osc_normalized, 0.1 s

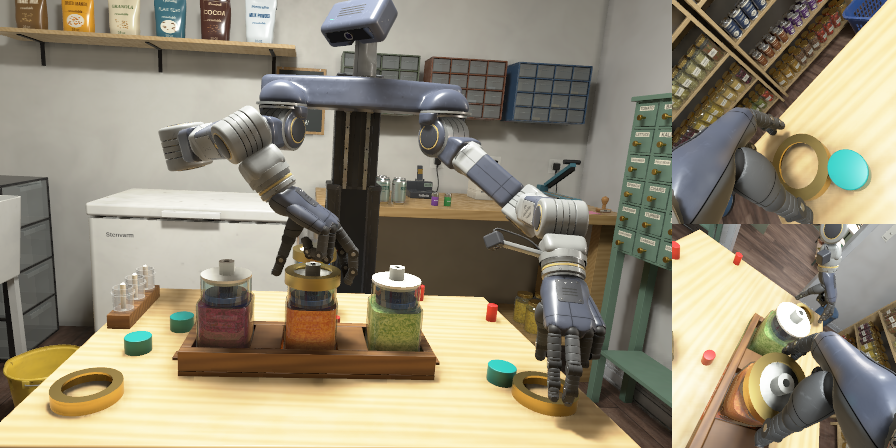R 581 -121 971, -2 -1 -100, 13 99 -1, 96, tips 16 -11 124, 24 102 126, 6 104 126, -10 40 66, -21 39 60. L 687 226 863, 0 0 -100, -97 25 0, 96, tips 15 12 123, 24 -106 124, 6 -106 125, -10 -40 66, -21 -40 59. Base. Camera 1277 -132 1187, -98 6 -19, 5 100 5

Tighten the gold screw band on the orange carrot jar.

[0.000, 0.000, 0.000, 0.000, 0.000, 0.000, -0.90, -0.006, 0.007, -0.002, -0.001, -0.011, -0.001, 0.000, -0.008, 0.000, 0.000, 0.000, 0.000, 0.000, 0.000, 0.000, 0.000, 0.000, 0.000, 0.000, 0.000, 0.000, -1.00, 0.000, 0.000, 0.000, 0.000, 0.000, 0.000, 0.000, 0.000, 0.000, 0.000, 0.000, 0.000, 0.000, 0.000, 0.000, 0.000, 0.000, 0.000]
